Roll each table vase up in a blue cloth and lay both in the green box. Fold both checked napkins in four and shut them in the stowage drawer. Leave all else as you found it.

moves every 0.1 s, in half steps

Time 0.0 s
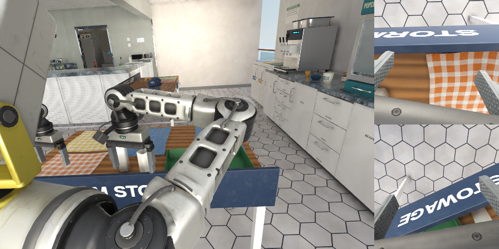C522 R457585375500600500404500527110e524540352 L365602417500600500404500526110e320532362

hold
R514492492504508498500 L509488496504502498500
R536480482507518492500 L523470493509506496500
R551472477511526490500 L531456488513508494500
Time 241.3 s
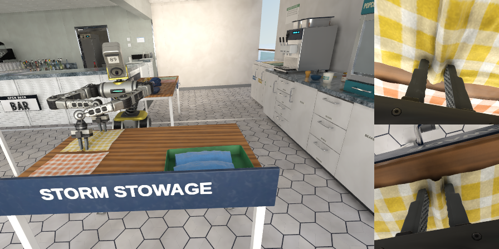C522 R336644591500600500600500498023e264583587 L333644521500598479600500499022e390585576

R497506501500500500497
hold
hold
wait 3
R500506500502500501503
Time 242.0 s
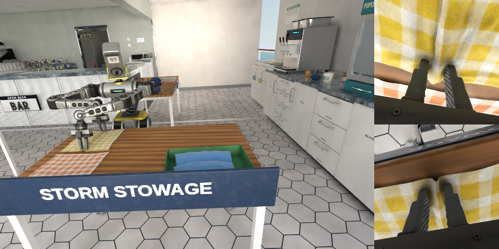C522 R335644591500600500600500498020e264583587 L333644521500598479600500499022e390585576

hold
R500506500500500500500
R499506502500500500497
hold
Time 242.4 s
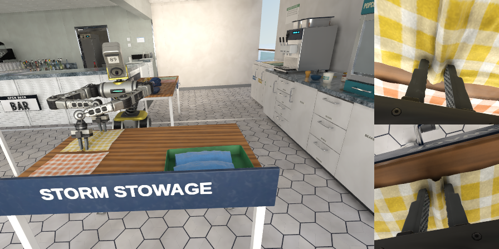C522 R336644591500600500600500498020e264583587 L333644521500598479600500499022e390585576

hold
R497506501500500500496 L500504500500500500494
hold
hold
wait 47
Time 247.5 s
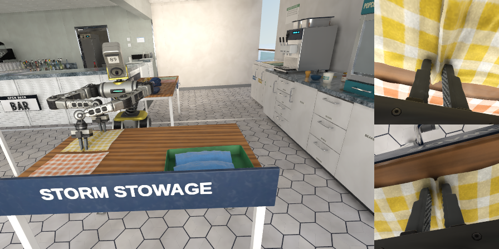C522 R336644591500600500600500498016e264583587 L333644521500598479600500498016e391585576

R500506500500500500494 L500504500500500500494
hold
L501504498500500500497
hold
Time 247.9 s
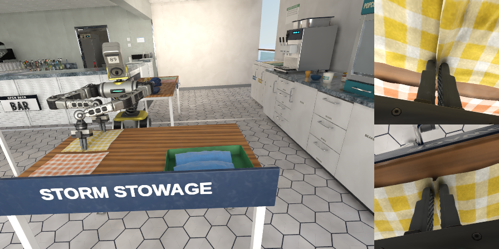C522 R336644591500600500600500498010e264583587 L333644521499598479600500498005e391585576

R499506502502500501496 L500504500503500499497
hold
R497506501500500500497 L500504500500500500500
hold
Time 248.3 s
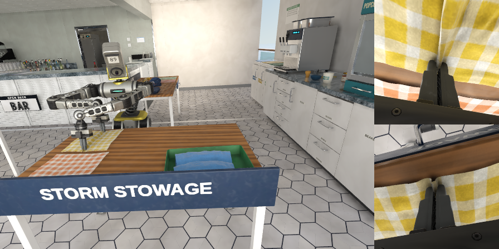C522 R336644591500600500600500498002e264583587 L333644521500598479600500498002e390585577

L501504498500500500497
hold
hold
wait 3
R499490502 L500490500e501488498
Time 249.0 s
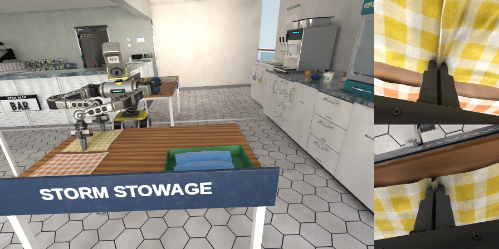C522 R335644591500600500600500498002e264583587 L333644521500598479600500498002e390585577

R500476500 L500476500e502480497
R500468500 L500466500
R500466500 L503464499
R503460499 L504460500
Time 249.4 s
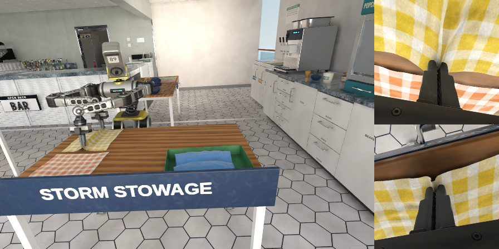C522 R336637591500600500600500498002e264579587 L333636521500598479600500498002e391581576

R507456500 L507458500
R508456502 L510456499
R509456501 L510456499
R507456500 L509456501
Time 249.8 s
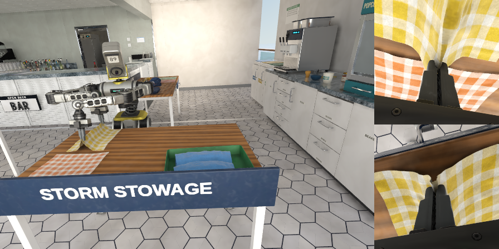C522 R337627591500600500600500498002e265574586 L335627521500598479600500498002e394577575

R509456501 L510456499
R509456501 L510456499
R509456501e508468498 L509456501
R507456500 L507456500
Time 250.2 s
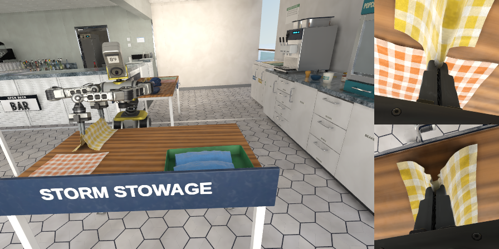C522 R339618591500600500600500498002e267568585 L337618521500598479600500498002e396572574

R509456501 L510456499e504468500
R517462503 L518460501e522472499
R525466505 L525464505
R528468508 L529466506
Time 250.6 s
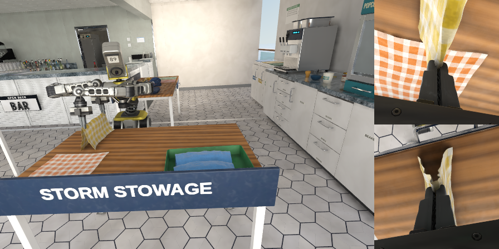C522 R343608592500600500600500498002e271562584 L342608522499598479600500498002e400566574

R525466508 L529468506
R525466508 L528468508
R528468508 L526466506
R528468508 L527466505
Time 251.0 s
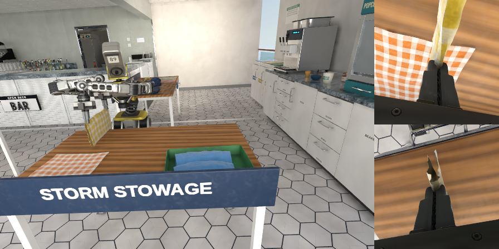C522 R349601594500600500600500498002e278557582 L348600523499598479600500498002e407563573

R525470505 L527470505
R516482505 L517482503
R505494503
hold
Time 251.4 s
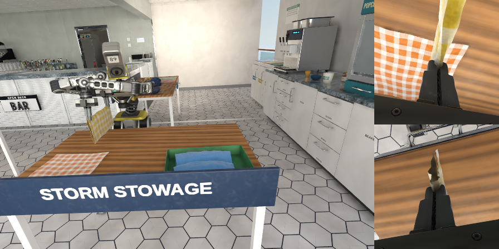C522 R352598594500600500600500498002e282553581 L351597524499598479600500498002e410561573

hold
L500500500
hold
hold
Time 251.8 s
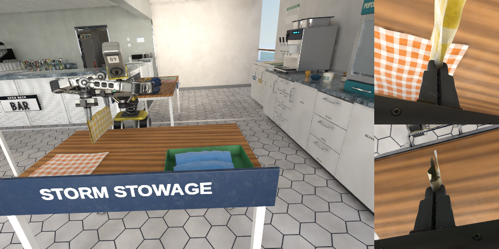C522 R352598594500600500600500498002e282554581 L351597524500598479600500498002e410561573

hold
R500500500
hold
hold
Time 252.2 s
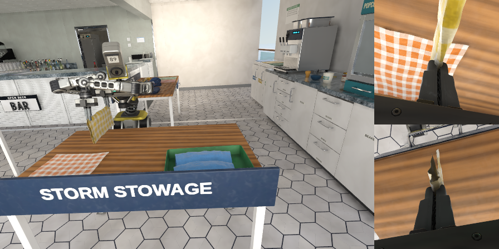C522 R352598594500600500600500498002e282554581 L351597524500598479600500498002e410561573

hold
hold
hold
hold
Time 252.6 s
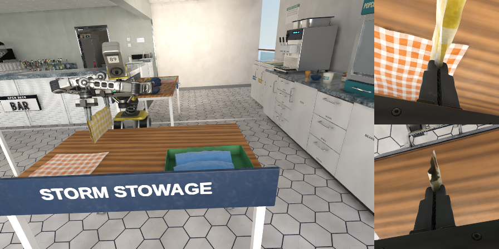C522 R352598594500600500600500498002e282554581 L351597524500598479600500498002e410561573

hold
hold
hold
hold
hold
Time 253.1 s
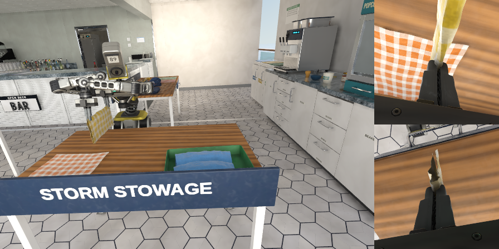C522 R352598594500600500600500498002e282554581 L351597524500598479600500498002e410561573

R513498501501500498500 L514500499499500497500
R528496500501500494500 L531500500499500495500
R539498500500500493500 L539502500500500493500
R544502501499500490500 L544502501501500491500
